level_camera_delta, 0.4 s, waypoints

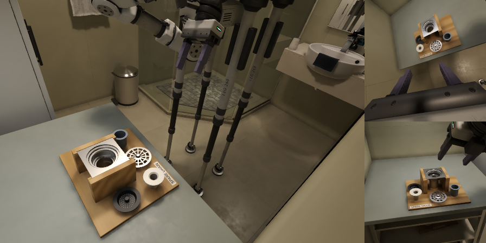R 49 239 534, -26 83 -50, -59 28 76, 70. Camera 1358, 8 63 77, 99 -13 0

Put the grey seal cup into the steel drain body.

R411550480522494496460
